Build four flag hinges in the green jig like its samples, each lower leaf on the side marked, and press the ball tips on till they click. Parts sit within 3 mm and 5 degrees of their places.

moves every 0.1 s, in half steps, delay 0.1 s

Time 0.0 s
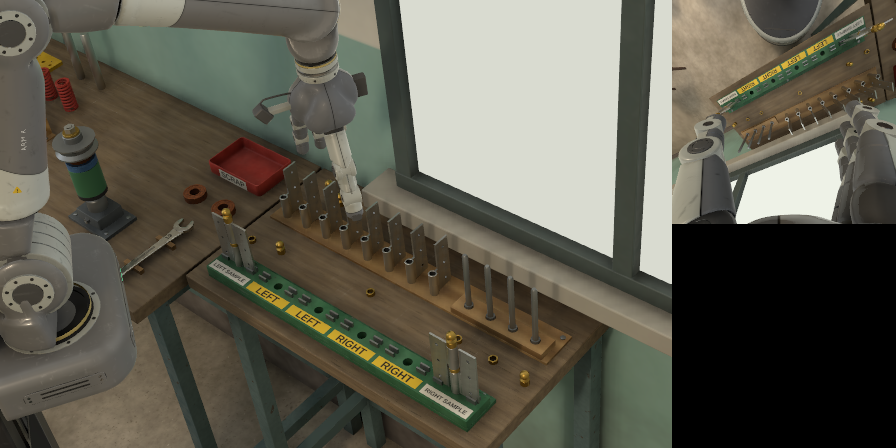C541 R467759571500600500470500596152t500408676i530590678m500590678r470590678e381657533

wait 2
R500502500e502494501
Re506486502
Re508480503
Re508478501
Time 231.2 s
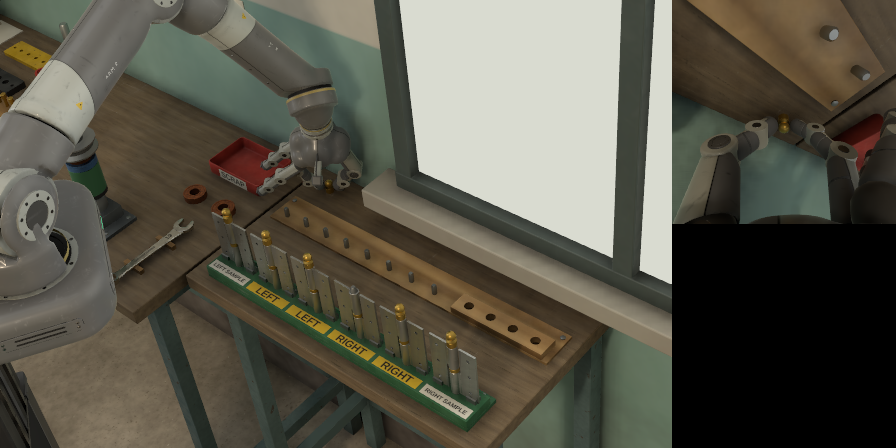C541 R450838663497596529401494510014t500480676i530625657m500518678r470625657e403694607

Rt500506498i500498502m500489496r500499501
Rt500520490i500493506m500468483r500494505
R500498500t500533481i500493506m500453467r500493506
R501478498t500536478i500492506m500450463r500492506
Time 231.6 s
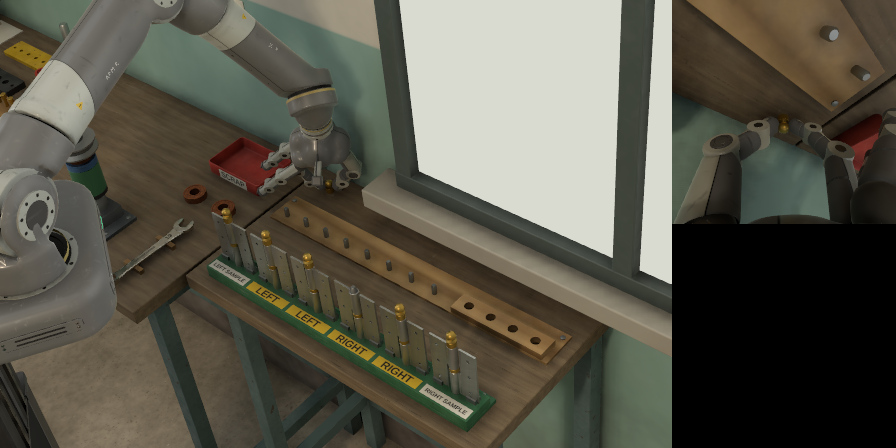C541 R450838663497596529401494510010t500482676i530623659m500515678r470623658e403694607

R501452496i500492506m500449464r500492506e491464490
R501428492t500534480i500492506r500492506e487444483
R502412482498496499500i500492505r500492505e483432475
R505408466498492499500t500534481i500492505r500492505e486428468
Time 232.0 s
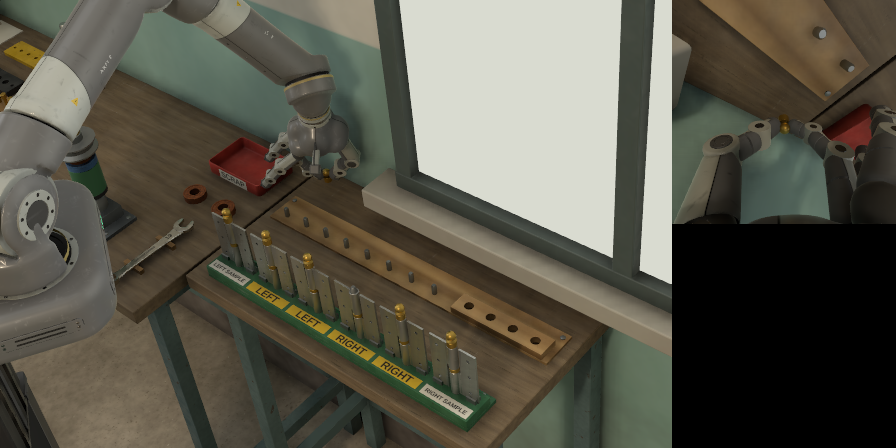C541 R450828662497596529401494510008t500484674i530613666m500515677r470613666e401686605

R509412450499492502500i500492505r500492505e490428461
R511422436499492502500i500492505r500492505
R513434424499490502500i500492504r500492505
R515446414499490502500
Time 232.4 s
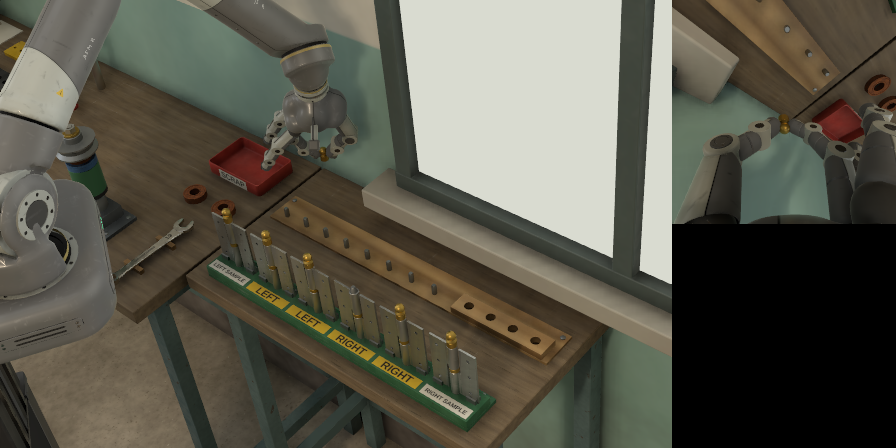C541 R452809652496596528400495504008t500484674i530603672m500515677r470604672e399670596

R514454410500490500500i500496502m500449463
R516464404500490500500i500496502r500499500
R517472402499490502500
R517478402499490502500
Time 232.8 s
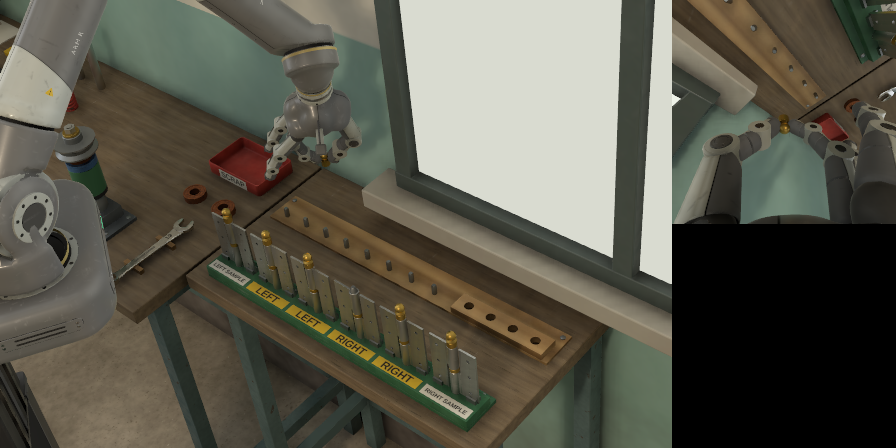C541 R455798632494596529400495497008t500484674i530597676m500515677r470598675e400658584

R517482402499490502500r500498501
R516488400499490502500
R516492398500492500500
R518496398500492500500
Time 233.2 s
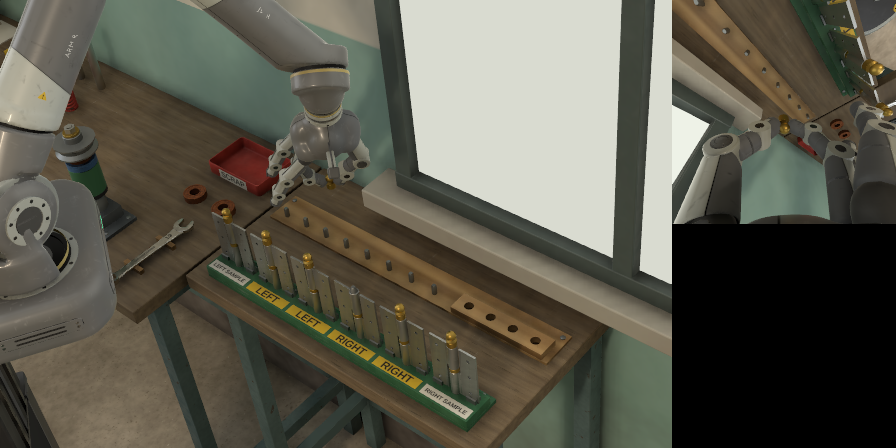C541 R459794610491596528401494489008t500484674i530595676m500515677r470597676e404652573

R518500400497490501500
R518504400497490501500
R516506400500490500500
R516508400500492500500
